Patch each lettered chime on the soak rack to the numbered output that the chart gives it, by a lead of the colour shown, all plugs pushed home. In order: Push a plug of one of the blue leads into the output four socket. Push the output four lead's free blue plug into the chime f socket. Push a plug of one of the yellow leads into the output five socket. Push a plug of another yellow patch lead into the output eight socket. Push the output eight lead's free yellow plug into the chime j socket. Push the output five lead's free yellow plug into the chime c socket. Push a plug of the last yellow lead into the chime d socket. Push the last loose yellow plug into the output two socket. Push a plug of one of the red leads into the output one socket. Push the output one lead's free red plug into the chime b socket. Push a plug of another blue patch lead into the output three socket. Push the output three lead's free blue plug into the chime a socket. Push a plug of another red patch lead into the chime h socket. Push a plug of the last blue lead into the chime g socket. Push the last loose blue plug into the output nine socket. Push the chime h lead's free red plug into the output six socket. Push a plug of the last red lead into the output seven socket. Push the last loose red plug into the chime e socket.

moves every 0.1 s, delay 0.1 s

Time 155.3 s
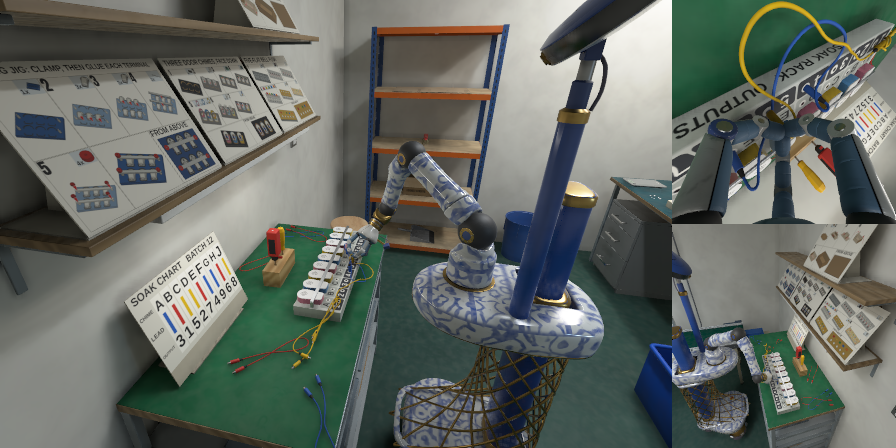C526 R517691567441569459444428460000t500492631i508503635m492503635e564580549

R499504499
R499505499
R500507499
R500507500
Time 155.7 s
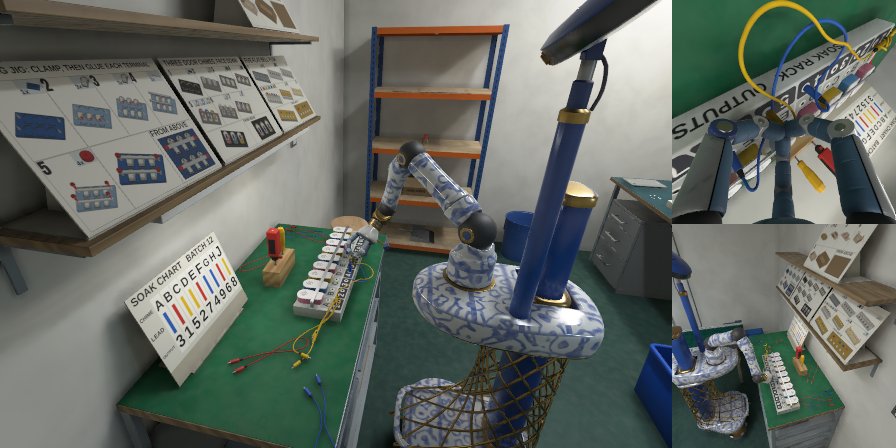C526 R517692567441569459444428460000t500493631i508504635m492504635e564580549

R500507500
hold
R500505500
R500502500
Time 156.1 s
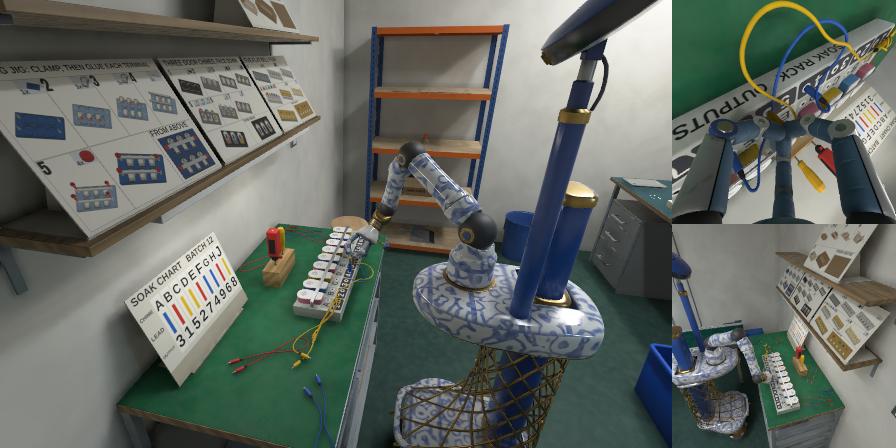C526 R517692567441569459444428460001t500493631i508504635m492504635e564581549

R500501500
R500501500
hold
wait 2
R500499499
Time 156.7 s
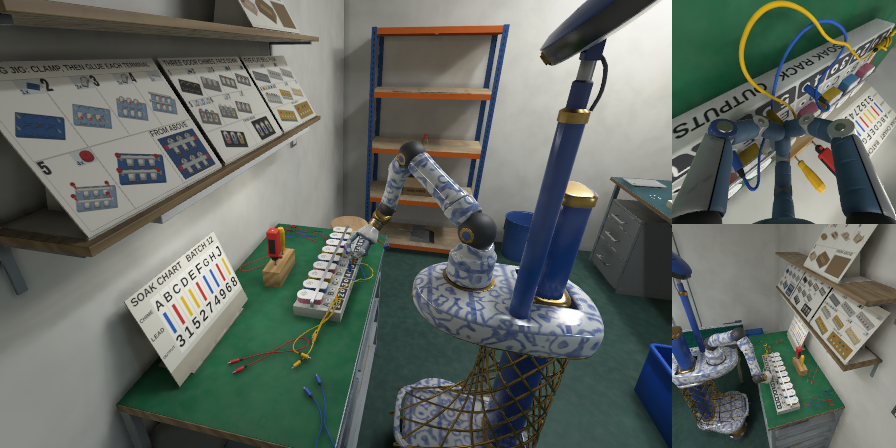C526 R517691567441569459444428460000t500493631i508503635m492503635e564580549

R500496499
R500495499
R500495500
R501497500
